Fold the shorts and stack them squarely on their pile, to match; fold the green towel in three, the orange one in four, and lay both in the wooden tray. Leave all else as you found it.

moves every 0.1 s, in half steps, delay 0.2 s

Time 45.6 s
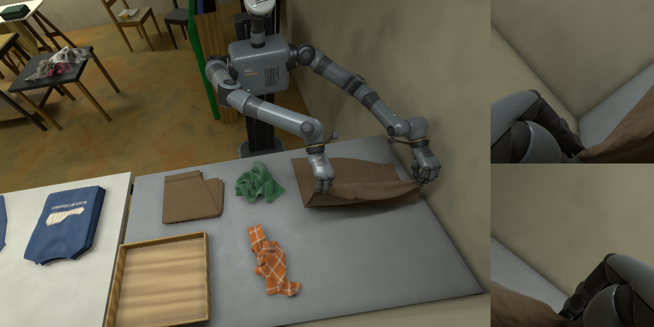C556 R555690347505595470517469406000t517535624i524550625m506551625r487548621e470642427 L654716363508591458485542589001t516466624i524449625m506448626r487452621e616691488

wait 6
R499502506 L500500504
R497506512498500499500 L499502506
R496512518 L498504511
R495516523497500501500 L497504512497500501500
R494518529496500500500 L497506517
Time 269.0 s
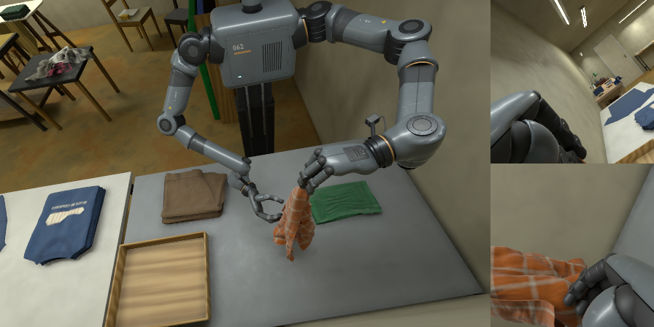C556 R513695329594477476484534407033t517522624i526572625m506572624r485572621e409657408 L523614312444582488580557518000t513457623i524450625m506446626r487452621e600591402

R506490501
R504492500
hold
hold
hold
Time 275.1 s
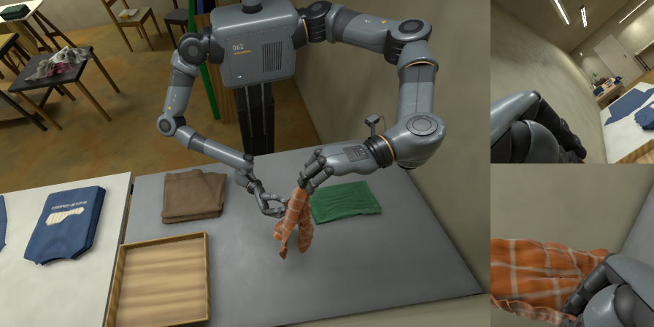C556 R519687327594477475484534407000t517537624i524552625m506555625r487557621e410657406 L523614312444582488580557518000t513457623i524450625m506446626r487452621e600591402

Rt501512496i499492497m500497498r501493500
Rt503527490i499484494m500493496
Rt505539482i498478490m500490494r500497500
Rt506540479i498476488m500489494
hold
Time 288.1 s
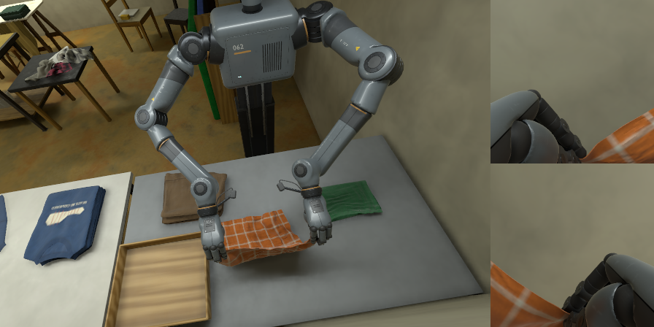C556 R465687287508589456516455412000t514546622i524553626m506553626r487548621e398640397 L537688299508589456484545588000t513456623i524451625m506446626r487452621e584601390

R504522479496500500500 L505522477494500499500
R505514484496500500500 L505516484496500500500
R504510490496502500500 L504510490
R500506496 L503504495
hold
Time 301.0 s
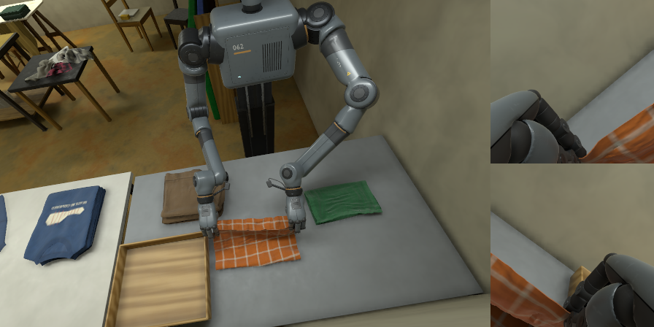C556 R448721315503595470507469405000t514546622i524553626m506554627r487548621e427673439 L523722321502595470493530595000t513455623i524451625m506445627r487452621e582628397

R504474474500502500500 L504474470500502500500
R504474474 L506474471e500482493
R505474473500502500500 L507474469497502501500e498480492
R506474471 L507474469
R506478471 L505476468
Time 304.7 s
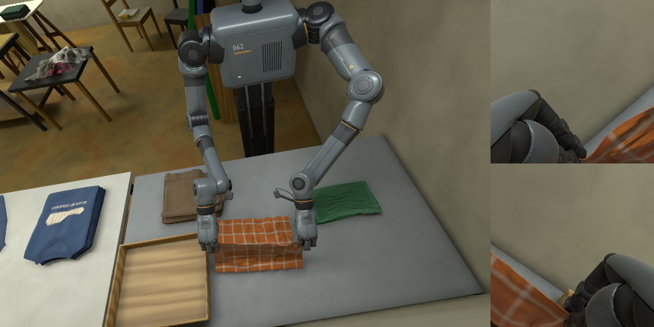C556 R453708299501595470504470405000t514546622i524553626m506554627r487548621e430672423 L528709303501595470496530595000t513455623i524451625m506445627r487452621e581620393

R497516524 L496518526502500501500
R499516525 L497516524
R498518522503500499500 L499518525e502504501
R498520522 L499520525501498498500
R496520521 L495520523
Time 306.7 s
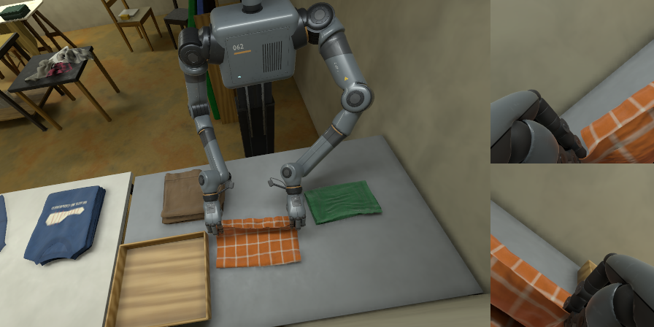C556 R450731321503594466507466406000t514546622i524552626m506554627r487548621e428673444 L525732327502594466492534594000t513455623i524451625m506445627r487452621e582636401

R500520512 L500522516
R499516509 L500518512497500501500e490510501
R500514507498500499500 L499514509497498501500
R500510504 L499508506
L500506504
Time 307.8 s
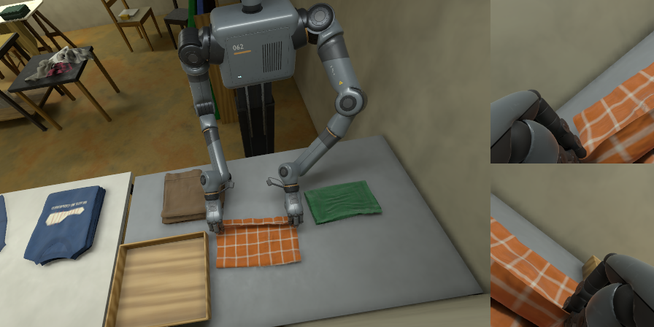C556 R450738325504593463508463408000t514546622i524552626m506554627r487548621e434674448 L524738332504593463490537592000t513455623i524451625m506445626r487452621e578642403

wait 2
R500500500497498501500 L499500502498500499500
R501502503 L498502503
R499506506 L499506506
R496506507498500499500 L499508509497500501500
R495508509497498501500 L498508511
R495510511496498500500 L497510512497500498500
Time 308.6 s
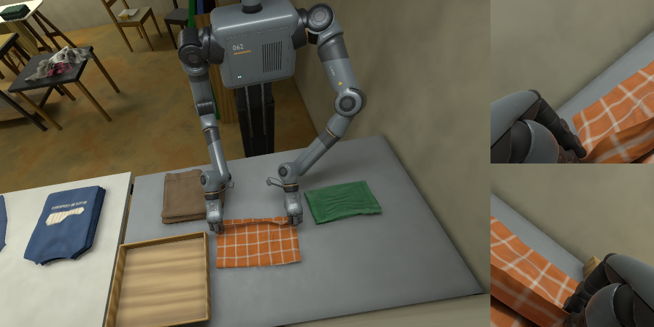C556 R450739325504592462509462408000t514546622i524552625m506554627r487548621e435674448 L524739332504592462491538592000t513455623i524451625m506445626r487452621e578642403

R497510512 L495510511497500498500
R495510511497500501500 L495510511497500501500
R495510511497498501500 L496510510497500501500
R497510512 L495512511
R495508509497500501500 L496510510498500499500
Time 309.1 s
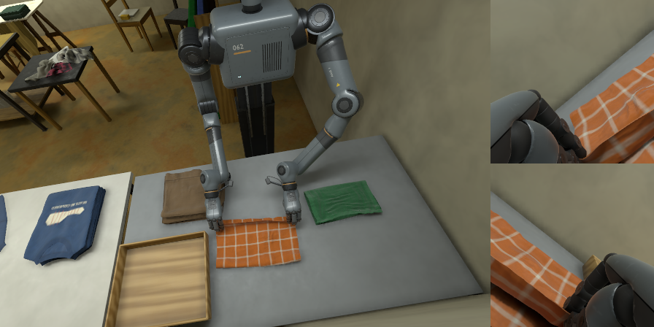C556 R448741328504591459510459409000t514546622i524552625m506554627r487548621e438674451 L523741335504591459491541591000t513455623i524451625m506445626r487452621e577645405

R496508507 L499506506
R499506506498500499500 L500506504
R500504504 L500504504
L498502503497500501500
hold
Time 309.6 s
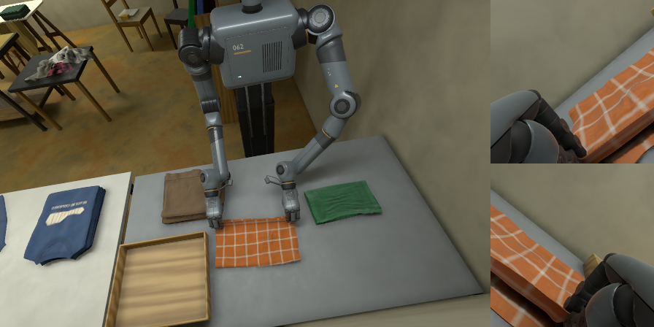C556 R448743330505591458510457410000t514546622i524552625m506554627r487548621e441674452 L523744337505591458491542590000t513455623i524451625m506445626r487452621e576647406

L500502500500500500500
hold
hold
R499498502t508531483 L499498502t509467482
Rt506519490i499485493m500492495r500506501 Lt507479490i499511495m500508495r499494500
R498498503t504496499i500505500m500506499r499513501 L499498502t505502498i501493500m500494497r499487500
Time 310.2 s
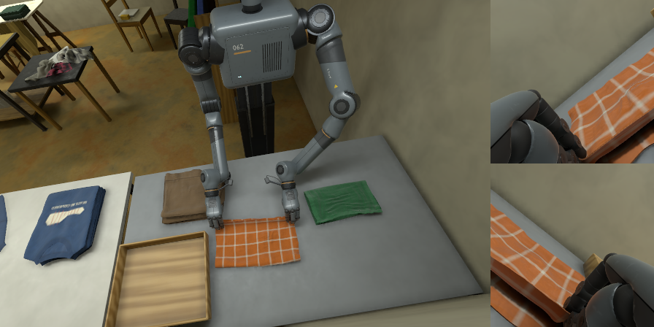C556 R448743330505591458510457410000t514546622i524552625m506554627r487548621e441674452 L522744338504590458491543590000t513455623i524451625m506445626r487452621e575648407

R500498504t503479501i502516499m500514498r498521500 L500498504t504519501i502481500m500490497r498480500
R500498504t502476502i502518500m500513499r498517500 L500496504t504523501i502479500m500487498r499486500
R500498504t502480501i501515499m500511499r499510499 L500498504t503521501i502483499m500488500r499491500
R500496504t501492500i501506500m500505500 L500498504t501508500i501494500m500494501r500495500
R500496504t501499500i500501500m500502500 L500498504t500501501
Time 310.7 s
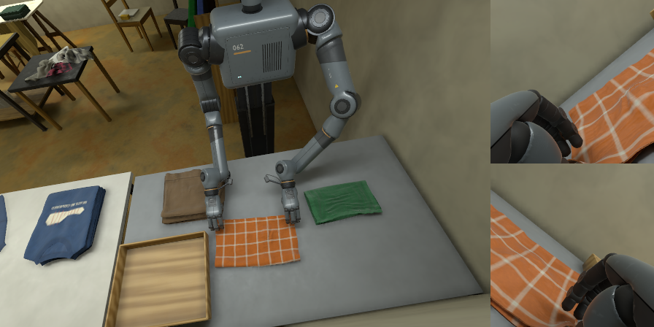C556 R447743331505591458510457410019t516530623i525565625m506566625r486567622e440674453 L522744338504590458491543590018t516470623i525435624m506436624r486434621e576647407

R497496505t500501500i500499500 L499496506i500501501
R498496508 L499494506t500499500
R498492511 L499492509
R499490513 L497490512e506492494
R498486515 L495486516
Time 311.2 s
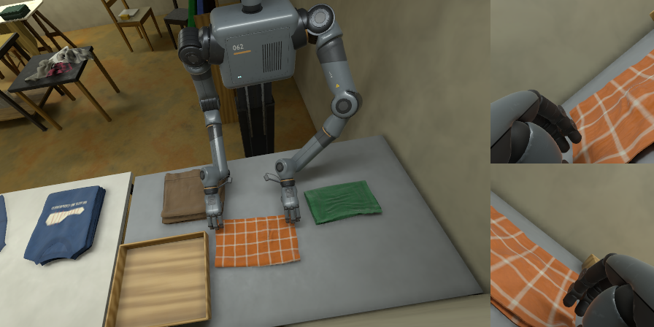C556 R447742333505590458510457410031t517523623i526570625m506570625r485570621e439674455 L522742340504590458491543590031t517477624i526429625m506429625r485429621e577647407

R496484514 L498482515
R496478514 L499478513
R498474515 L496476514
R499472513 L497472512
R498470511 L498470511
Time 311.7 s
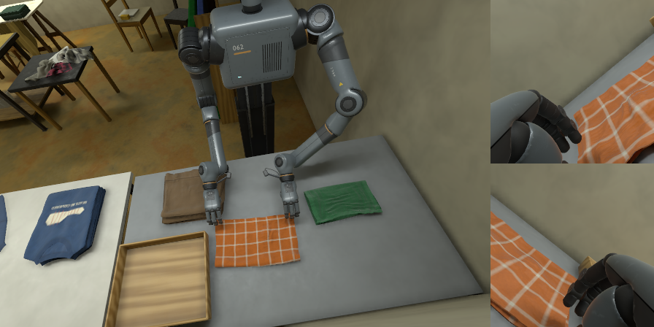C556 R446738336504590458510457410031t517523623i526570625m506570625r485570621e436673460 L521738344504590458491543590031t517477624i526430625m506429625r485429621e580645406

R498470508 L498470508e513482494
R498472508 L498472508e511482493
R500482504 L498482503
hold
hold
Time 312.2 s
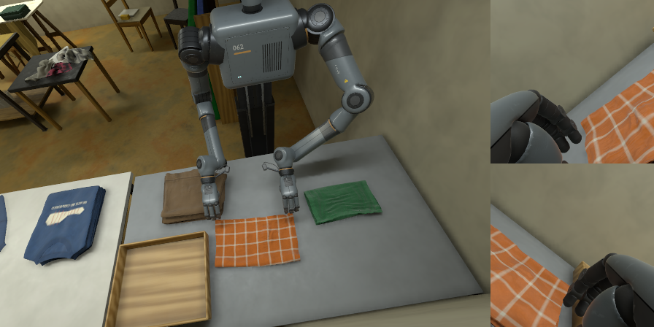C556 R446729340504590458510457410031t517523623i526570625m506570625r485570621e430670465 L521730347504590458491543590031t517477624i526430625m506429625r485429621e584641405

L502500501
hold
R500498500t500497500i500503500m500503500r500504500 Lt500502500i500498500m500498500r500497500
R503492499502496501500t500493500i501507500m500507500r499507500 L504494500503502499500
R509486501503492502500 L510486499503506499500i500498500m500498500
R514476499505488503500 L515476498505510499500
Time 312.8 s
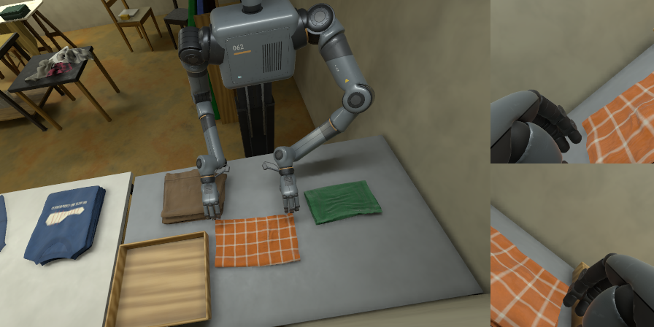C556 R446729340505590458510457410031t517523623i526570625m506570625r485570621e429670465 L521730347504590458491543590031t517477624i526430625m506429625r485429621e585640405

R521470501509484505500i500501500 L523468497508512498500
R526462500510478506500 L530460497510516499500e544442497
R529456502513474506500 L534454498510520499500e548430499
R532452501515472507500 L535450496511520497500e546430505
R532452501514472508500e408440420 L537452497513520498500e545428511
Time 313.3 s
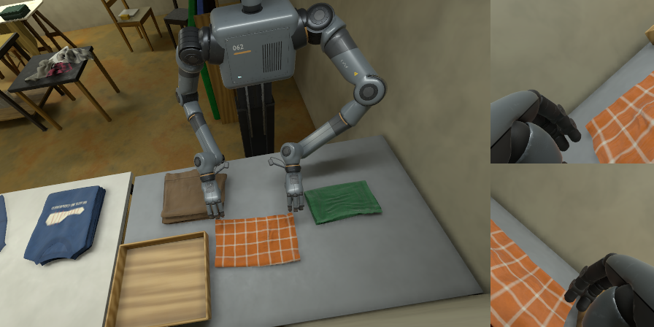C556 R451722340506593464524463410044t517516623i526577625m506577625r485577621e410666459 L526723346502593463501537593035t517479624i526427625m506427625r485427621e593630405

R532454501512472507500e423438418 L536452499513520498500e541428513
R534452502513472506500 L536450499511520497500e538430518
R535450500515474507500 L536450499513520498500e535436524
R533450499515474507500 L535450496513520498500e533434527
R533452499513472506500 L535452496513520498500e527438526
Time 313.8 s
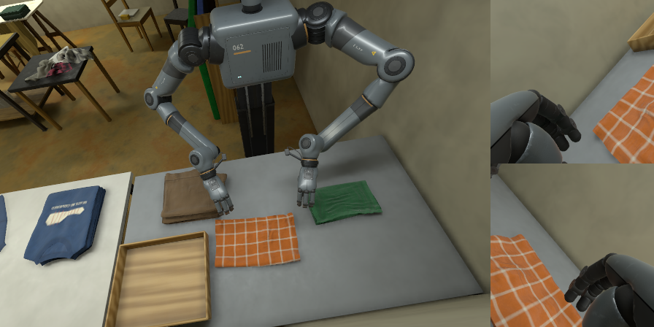C556 R461709341507597477549477416045t517516623i526577625m506577625r485577621e388650438 L536709346498596473520527594035t517479624i526427625m506427625r485427621e605611408

R535452500512472507500 L535452496511520497500e523440528
R535452500514472508500 L536452499511520497500e518440528
R533452499515474507500 L536452499513518498500
R531458500513478506500 L530458497510516499500
R527464502510480504500 L524466498507514500500
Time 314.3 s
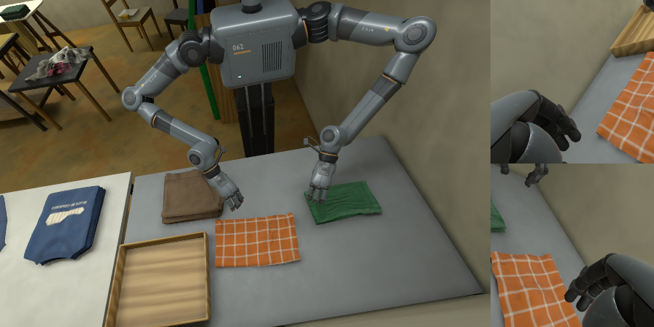C556 R470696341504600491571491430045t517516623i526577625m506577625r485577621e381633417 L546696346496599484538516591035t517479624i526427625m506427625r485427621e612594415

R520474503508484502500 L519474500507512500500
R512482500506490501500 L513480498505508499500
R505490499 L505490499
R503496499500498500500
hold
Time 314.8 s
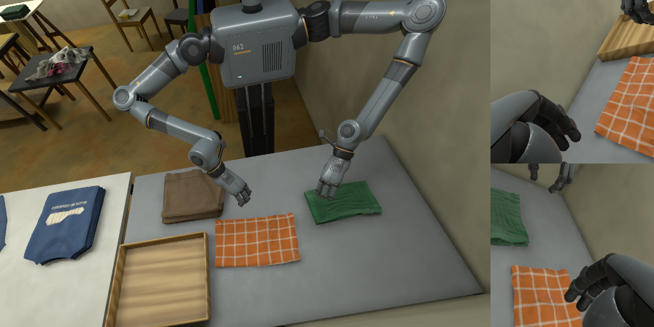C556 R476688342500600500582500442045t517516623i526577625m506577625r485577621e383626406 L552688346496600492549509587035t517479624i526427625m506427625r485427621e614585420

R500500500
hold
B500500496
B499500487
B498500477
R497500501 B497500467
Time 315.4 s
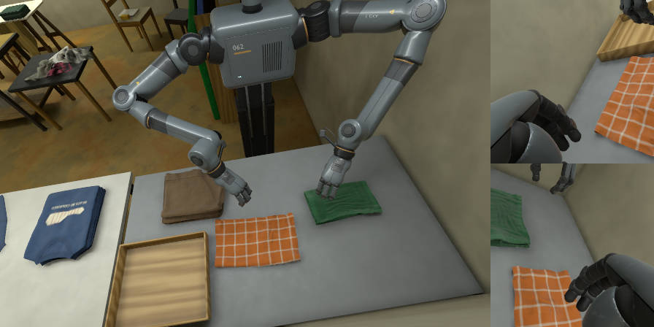C556 R476687342500600500582500443045t517516623i526577625m506577625r485577621e383625406 L552688346496600493549509587035t517479624i526427625m506427625r485427621e613584419

L496498500 B497500459
R496500502 B496500451
B496500445
L499500502 B495500439
L499500502500502500500 B494500433
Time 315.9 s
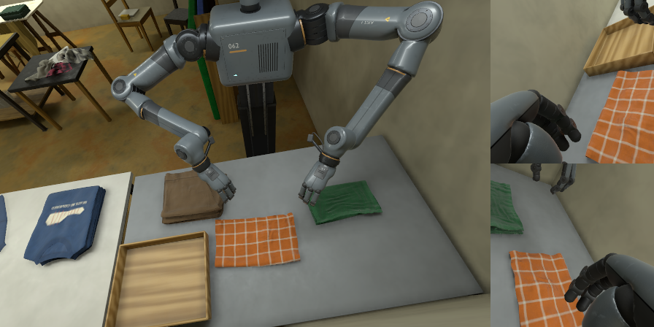C556 R460687347500600500574500433045t517516623i526577625m506577625r485577621e376625423 L535688341495600493560509579035t517479624i526427625m506427625r485427621e606584406

R499500502 B494500427
R498498503500502500500 L499498502 B494500423
B494501420
B493501418
R500500500 B493501417
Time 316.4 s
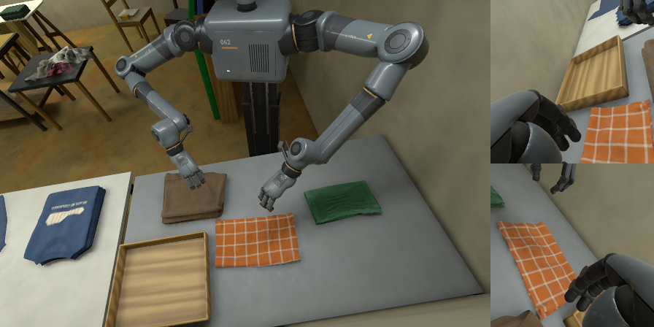C556 R429687363500600500554500416045t517516623i526577625m506577625r485577621e368625458 L501688338493600495579509561035t517479624i526427625m506427625r485427621e586584382

B494501418
B494501420
L500500500 B494501422
B494501426
B494501430
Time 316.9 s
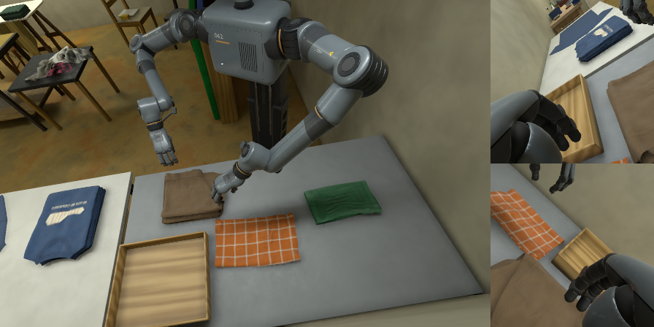C556 R400687392500600500525500403045t517516623i526577625m506577625r485577621e370625501 L460688346492600497594508534035t517479624i526427625m506427625r485427621e555584362

B494500436
B495500442
B496500449
R502500497 B497500456
L502500497 B497500464
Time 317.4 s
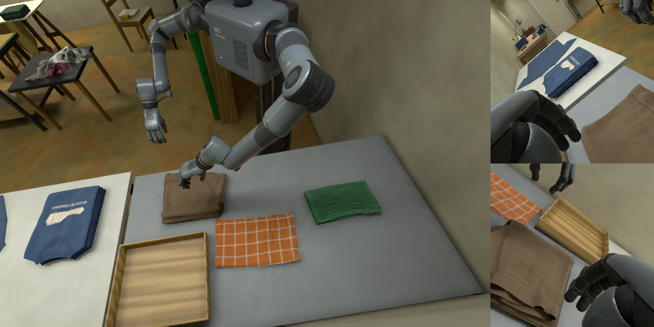C556 R383687422500600500500500400045t517516623i526577625m506577625r485577621e383625535 L430688362492600499599508509035t517479624i526427625m506427625r485427621e526584353

B498500473
B499500481
R501500498500498500500 B500500491
L501500498500498500500 B504500498
B514500501
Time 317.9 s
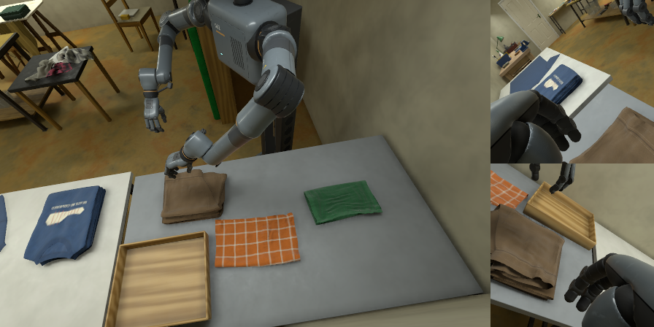C556 R378687437500600500487500401045t517516623i526577625m506577625r485577621e392625549 L417687372492600500600508496035t517479624i526427625m506427625r485427621e511584352

R499500497 L499502497 B527500501
B540500500
B550500500
B556500499
B558500499
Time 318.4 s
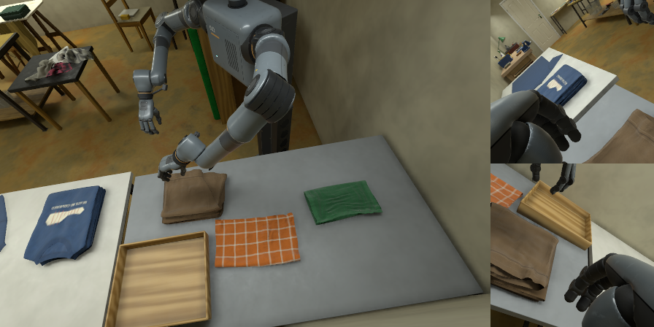C556 R371687431500600499488499401045t517516623i526577625m506577625r485577621e383625543 L409687366491600500600509497035t517479624i526427625m506427625r485427621e502584345

B555500499
B549500500
B541500500
B530500500
B516500500
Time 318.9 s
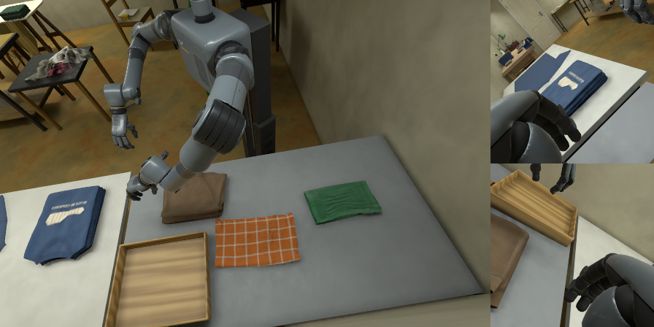C556 R346688412500600500487500401045t517516623i526577625m506577625r485577621e360625525 L384688347492600500600508497035t517479624i526427625m506427625r485427621e478584327

B505500503
B501500510
B501500522
R501500498 B503500534
L498504492 B506500544
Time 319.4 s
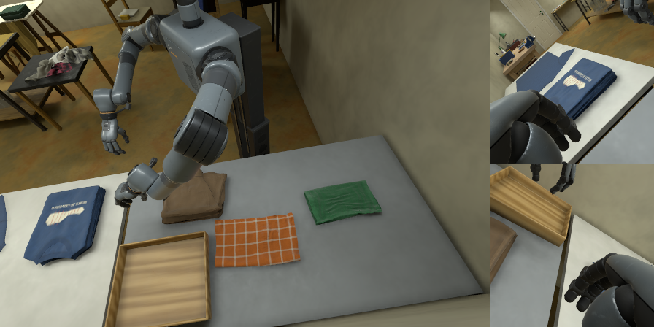C556 R339687406500600500488500401045t517516623i526577625m506577625r485577621e352625519 L378688341492600500600508497035t517479624i526427625m506427625r485427621e472584322

R496502491 L498504492 B508500552
L500502496 B508501560
R504498500 B508501566
B509501571
B510501575
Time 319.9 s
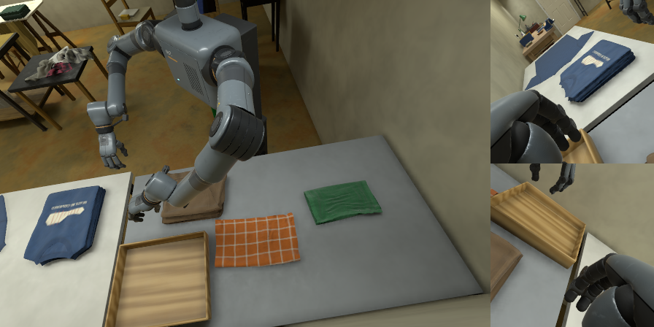C556 R346688384500600500505500400045t517516623i526577625m506577625r485577621e340626497 L396688326492600499599508514035t517479624i526427625m506427625r485427621e492584324

L501500498 B510501578
B511501579
R499502497 B511501578
B510501576
B509501572
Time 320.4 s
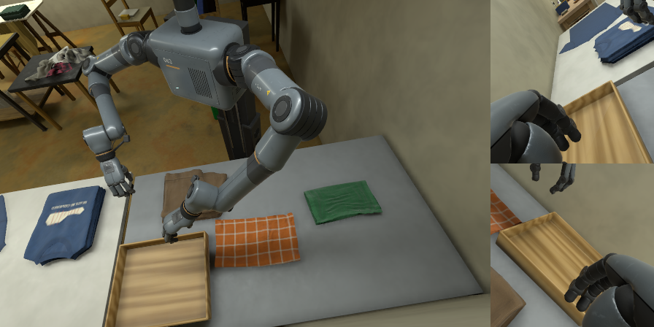C556 R364687354500600500531500405045t517516623i526577625m506577625r485577621e328626457 L426688311492600497592508539035t517479624i526427625m506427625r485427621e523584334

B508501567
R501498503 B508501560
B507501552
R497500501 L497500501 B506501543
B504501534
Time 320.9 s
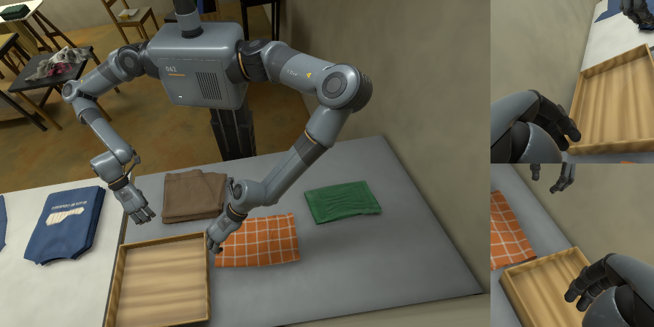C556 R393687326500600500557500418045t517516623i526577625m506577625r485577621e327626418 L465688303493600495576509564035t517479624i526427625m506427625r485427621e548584352

B503501524
R498498503 L496498502 B502501513
hold
hold
R497500501
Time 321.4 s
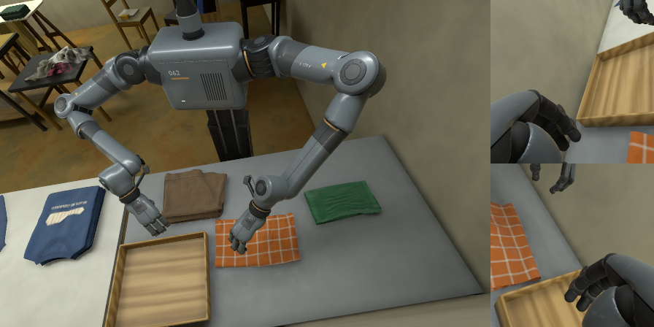C556 R406687317500600500566500425045t517516623i526577625m506577625r485577621e330626401 L480688303494600494568509573035t517479624i526427625m506427625r485427621e557584361

hold
R500500500
hold
hold
hold
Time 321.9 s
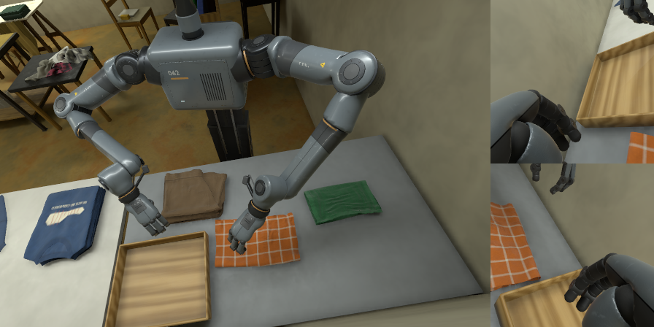C556 R405687318500600500566500425045t517516623i526577625m506577625r485577621e330625402 L480688303494600494568508573035t517479624i526427625m506427625r485427621e557584360

R508500502500498500500 L504500500500502500500 B500500500
R520500505500496500500 L509500501500504500500
R535500507500492500500 L516500500500506500500
R546500509500490500500 L522500499500508500500
R557498511500488500500 L527500498500508500500
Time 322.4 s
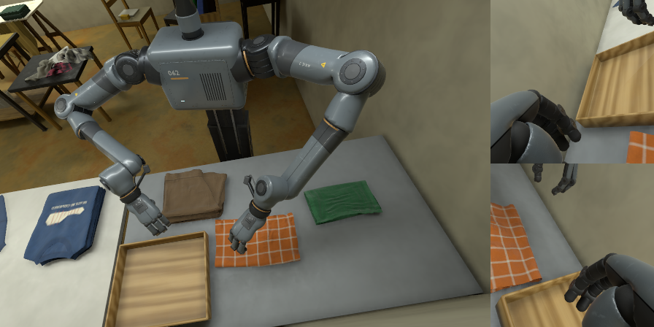C556 R407687318500600500567500426045t517516623i526577625m506577625r485577621e330626401 L480688303494600494569508571035t517479624i526427625m506427625r485427621e557585361

R565498512500486500500 L532500498501510498500
R568500511500484500500 L532500498501512498500
R567500513500484500500 L531500500500514500500
R569500514500484500500 L531500500500512500500
R569500514500484500500 L531500500500512500500
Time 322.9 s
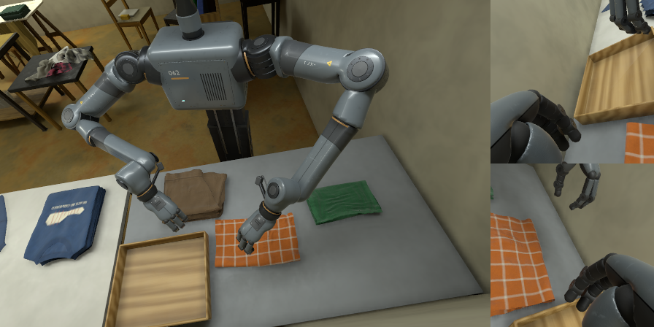C556 R421687321500600500575500434045t517516623i526577625m506577625r485577621e335633394 L487687303494600495575508566035t517479624i526427625m506427625r485427621e562587366

R567500513500484500500 L531500500500512500500
R568500511500486500500 L531500500501512498500
R568500511498486499500 L529500499501512498500
R567500513498484499500 L529500499500512500500
R567498513501484498500 L529500499500512500500
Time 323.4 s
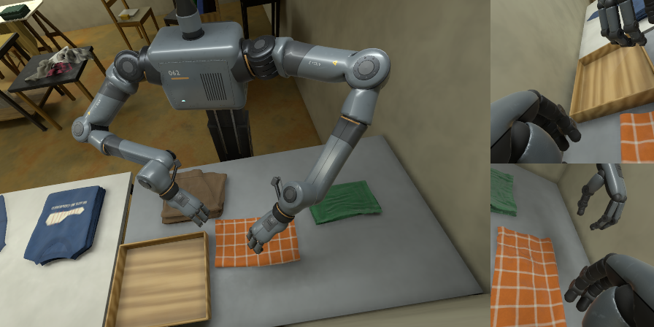C556 R441688324500600500584500446045t517516623i526577625m506577625r485577621e345640385 L496688303494600495583508555035t517479624i526427625m506427625r485427621e566590371

R569498514501484498500 L529500499500512500500
R567500513500486500500 L529500499500512500500
R568500511500486500500 L528498501502512501500
R568500511500484500500 L528498501501512498500
R567500513500484500500 L526500500501512498500
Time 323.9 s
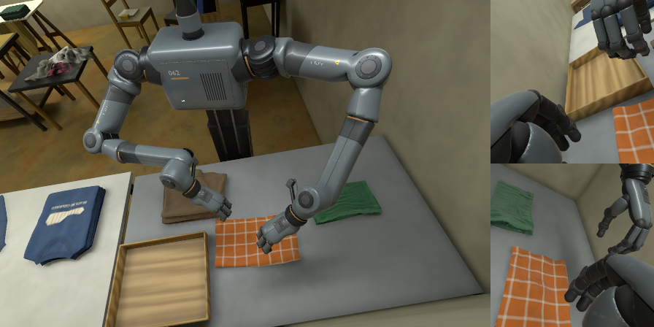C556 R460688328500600500591500459045t517516623i526577625m506577625r485577621e357644375 L503688302493600496589508545035t517479624i526427625m506427625r485427621e568592374

R567498513500486500500 L527500498501512498500
R568498511500486500500 L526500500500512500500
R568500511499484502500 L526500500500512500500
R568500511499484502500 L528500501501512498500
R568498508500486500500 L526500500501512498500
